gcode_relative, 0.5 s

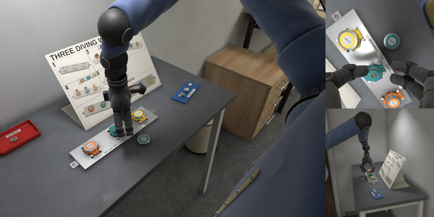R 598 -49 941, 0 0 -100, -81 59 0, 44, tips 0 -34 159, 15 32 160, -15 33 160. Base. Camera 109 281 1511, 51 -56 -65, -74 -68 0

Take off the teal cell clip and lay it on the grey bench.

G91 G1 X26.8 Y14.2 Z-11.2 A-0.1 B0.2 C-46.5 S44.8
